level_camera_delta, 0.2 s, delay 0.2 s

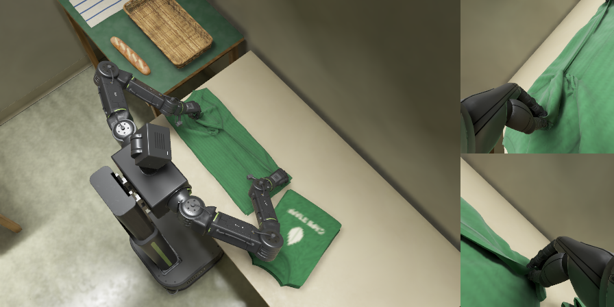R 149 2000 750, 26 94 22, 72 -34 60, 0, tips 12 31 104, 22 39 105, 4 41 107, -11 38 102, -23 40 92. L -237 1975 1049, 7 100 3, -90 7 -43, 0, tips 12 -30 105, 20 -39 105, 4 -40 106, -11 -38 102, -23 -40 92. Base. Camera 2030, -4 92 40, 100 4 0

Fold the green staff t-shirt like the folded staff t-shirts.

R499503499502500498500t502520492i494490495m500492496r500500500l500500500 L498508498501500498500t502482493i497508497m500505497l500500500 B500500500
